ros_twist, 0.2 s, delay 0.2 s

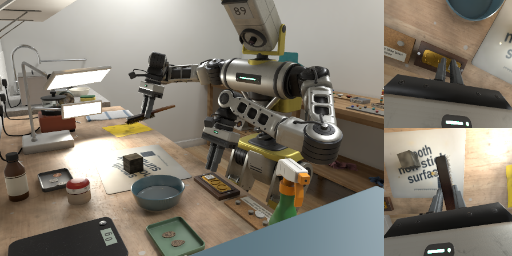R 374 -283 1039, 29 -2 -96, -3 -100 1, 24. L 370 101 947, 33 -1 -94, 1 -100 2, 11. Base. Camera 944 734 1324, -59 -75 -29, -79 62 0

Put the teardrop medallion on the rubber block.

right_twist: {linear: {x: 0.000, y: 0.000, z: 0.000}, angular: {x: 0.00, y: 0.00, z: 0.00}}
right_gripper: {position: 0.000}
left_twist: {linear: {x: 0.020, y: 0.094, z: 0.036}, angular: {x: -0.07, y: 0.01, z: 0.71}}
left_gripper: {position: 0.016}
cmd_vel: {linear: {x: 0.000, y: 0.000}, angular: {z: 0.00}}
